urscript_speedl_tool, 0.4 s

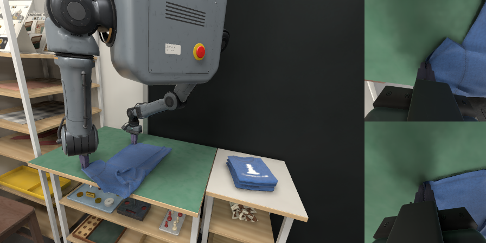R -289 557 1111, 0 100 0, 95 0 -30, 6. L -471 557 816, 0 100 0, 95 0 -30, 4. Base. Camera 571, 2 33 94, 100 -7 0

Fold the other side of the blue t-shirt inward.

speedl(in_tool([0.000, 0.003, -0.001, 0.00, 0.00, 0.00]), a=5) # right
rq_move(254) # right
speedl(in_tool([0.000, 0.000, 0.000, 0.00, 0.00, 0.00]), a=5) # left
rq_move(242) # left
set_base([0.000, 0.000, 0.000])
